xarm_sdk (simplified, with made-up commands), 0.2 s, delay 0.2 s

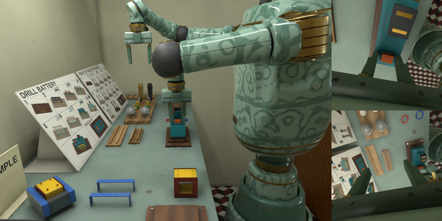R 520 -219 1111, 0 0 -100, -100 1 0, 73. L 363 -60 893, -1 0 -100, -100 1 1, 38. Base. Camera 366 833 1198, 4 -96 -29, -100 -4 -3
right.set_servo_cartesian([519.6, -218.8, 1110.6, 180.0, -0.2, -90.5])
right.set_gripper_position(564)
left.set_servo_cartesian([362.7, -59.8, 892.9, 179.5, 0.0, -90.4])
left.set_gripper_position(293)
base.move(0.0, 0.0, 0.0)

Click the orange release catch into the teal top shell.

right.set_servo_cartesian([520.0, -218.8, 1110.2, 179.9, -0.2, -90.5])
left.set_servo_cartesian([362.2, -59.7, 901.1, 179.5, 0.1, -90.5])
base.move(0.0, 0.1, 0.0)
